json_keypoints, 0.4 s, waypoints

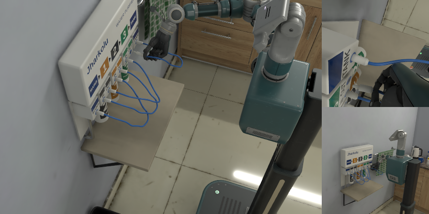R 556 -205 233, 36 91 -20, -3 -20 -98, 0, tips 18 40 106, 19 51 108, 7 45 62, -10 44 56, -22 42 51. Camera 102 870 1436, 20 -57 -80, -94 -34 1
{"arm": {"points": [512.2, -313.7, 257.5, 556.2, -202.5, 243.2, 555.6, -206.6, 223.6], "thumb": [17.9, 39.7, 105.9], "index": [19.4, 50.9, 107.8], "middle": [6.6, 45.3, 62.0], "ring": [-10.2, 43.7, 55.8], "little": [-21.8, 42.2, 50.6]}}

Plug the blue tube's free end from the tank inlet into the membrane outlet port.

{"arm": {"points": [517.8, -307.8, 267.5, 565.3, -199.6, 244.2, 561.0, -203.7, 225.1], "thumb": [19.8, 55.1, 96.5], "index": [22.3, 35.9, 97.4], "middle": [6.6, 45.1, 62.0], "ring": [-10.6, 43.8, 55.2], "little": [-22.2, 41.8, 49.9]}}
